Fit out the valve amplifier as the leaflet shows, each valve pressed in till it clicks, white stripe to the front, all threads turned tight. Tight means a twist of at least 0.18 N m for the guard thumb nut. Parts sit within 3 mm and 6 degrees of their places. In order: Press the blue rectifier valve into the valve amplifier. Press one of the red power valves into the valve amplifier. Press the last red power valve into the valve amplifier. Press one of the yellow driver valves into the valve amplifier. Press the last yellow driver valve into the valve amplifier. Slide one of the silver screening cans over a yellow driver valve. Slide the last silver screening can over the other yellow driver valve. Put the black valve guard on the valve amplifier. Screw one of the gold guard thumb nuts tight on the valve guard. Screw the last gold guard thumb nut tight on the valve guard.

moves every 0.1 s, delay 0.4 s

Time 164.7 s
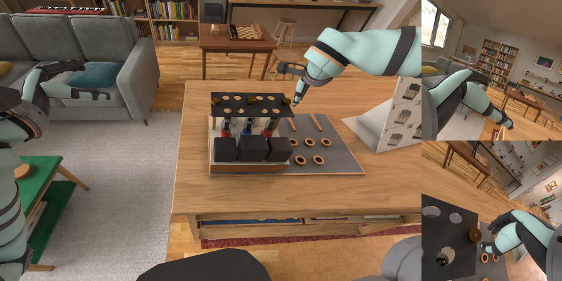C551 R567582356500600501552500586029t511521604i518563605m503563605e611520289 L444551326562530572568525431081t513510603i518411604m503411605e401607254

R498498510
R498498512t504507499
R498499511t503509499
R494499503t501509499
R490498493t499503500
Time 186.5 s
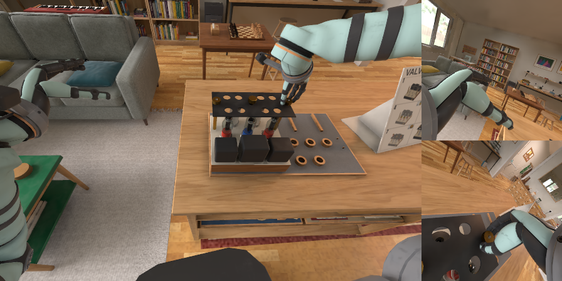C551 R562582356500600500582500557025t513520604i518557606m504558606e598515298 L444551325562530572568525431081t513510603i518411604m503411605e401607253

Rt502524491i499482493m500491496
Rt503533484i499475489m500487494
Rt503531485
Rt503531485i499476489m501487494
hold
hold
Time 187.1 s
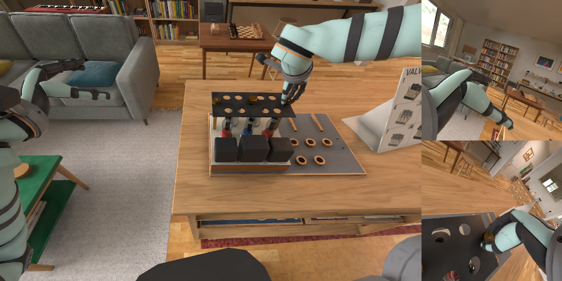C551 R562582356500600500582500557017t514524604i518553606m503554605e598515297 L444551325562530572568525431081t513510603i518411604m503411605e401607253

R500498498500512500500
R500498498500523500500
R500498498500527500500
R500498497500528500500
R501498496500528500500
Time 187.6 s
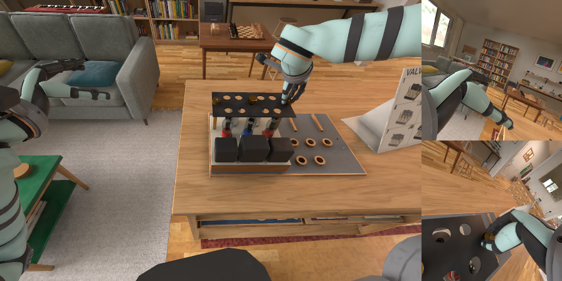C551 R562582356500600500582500557015t514525604i518553606m504554605e598515297 L444551325562530572568525431081t513510603i518411604m503411605e401607253

R501498495500528500500t510531485i498479490m500484493e484506512
R500498495500529500500e486508511
R500498495500527500500t515532485i498481491
R499497494500517500500
R499497494t519532485
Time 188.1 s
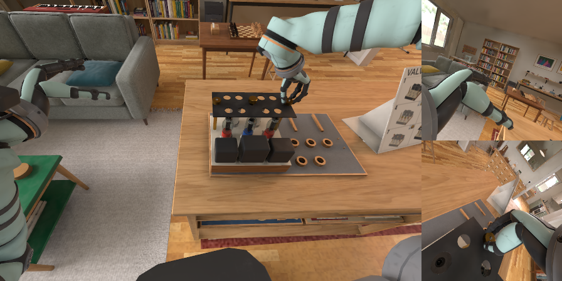C551 R562582356500600500599500513015t506525603i519550605m504556606e589514302 L444551325562531572568524431081t513510603i518411604m503411605e402607253

Rt513531486i499481490m500485494
hold
Rt511524491i499485493m500489496
R499497496t504508499i499495499m500496499
R500497498t501499500i499501500m500501500
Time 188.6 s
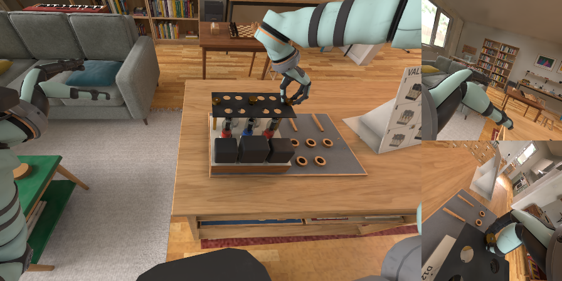C551 R562583356500600500598500479014t502525603i517548604m504556606e585517305 L444551325562531572568524431081t513510603i518411604m503411605e401607252

R499497496t502499500i500502500
R498495495t502499500i500503500m500502500
R499488495t502498500i499503500m500502500
R499479493500499500500t503494500i499507500m500505499
R498470486500493500500t507490501i499513499m500510499
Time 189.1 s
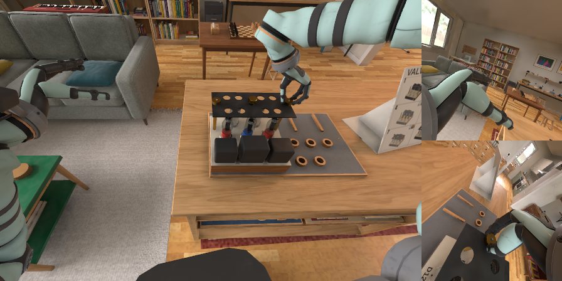C551 R563583357500600500598500478016t499523603i517548605m504556606e584517306 L444551325562531572568525431081t513510603i518411604m503411605e401607252

R499467478500487499500t508489501i500515500m500511499
R499470469500484499500t508492501m500507500
R499474462500484500500t505496501i501506501m500502500
R500479458499484500500
R500483459499484500500
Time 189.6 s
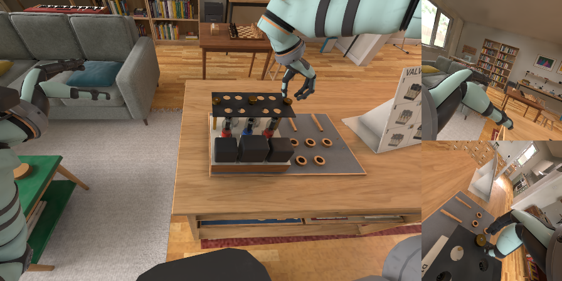C551 R562575354500600500598500483029t504518603i517556605m504562605e586512303 L444551325562530572568525431081t513510603i518411604m503411605e402607253

R499488468499488500500t501500500
R499492479499492500500
R499496489t501500500
hold
hold
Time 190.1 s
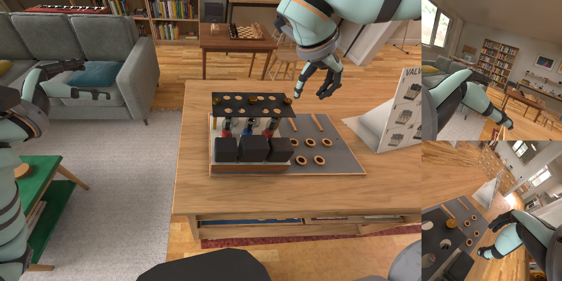C551 R562562335500600501599500514045t511510604i518568606m504568605e597503289 L444551325562530572568525431081t513510603i518411604m503411605e401607253

hold
hold
hold
R500498499
hold
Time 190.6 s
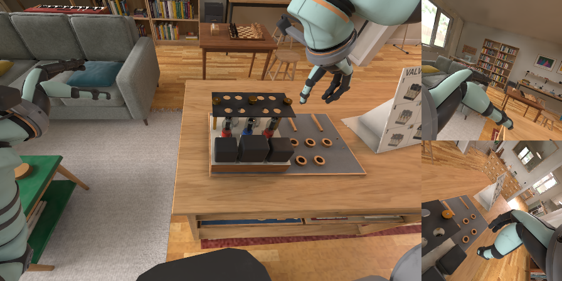C551 R562560329500600500598500521045t512510604i518568606m504568605e600502286 L444551326562530572568524431081t513510603i518411604m503411605e402607253

hold
hold
hold
hold
hold
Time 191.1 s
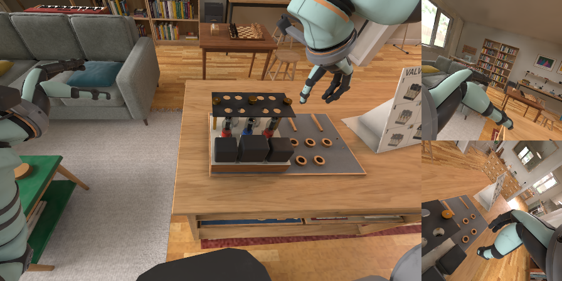C551 R562560329500600500598500520045t512510604i518568606m504568605e600502286 L444551326562530572568525431081t513510603i518411604m503411605e402607254

hold
hold
hold
hold
hold
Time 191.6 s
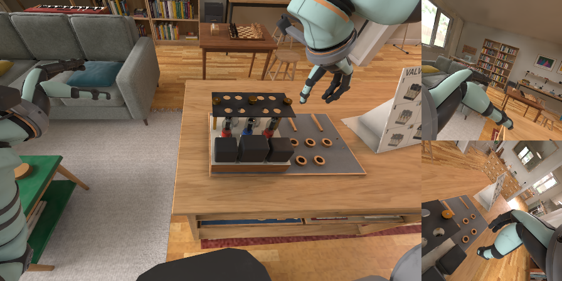C551 R562560329500600500598500520045t512510604i518568606m504568605e600502286 L444551326562530572568525431081t513510603i518411604m503411605e402607253

done
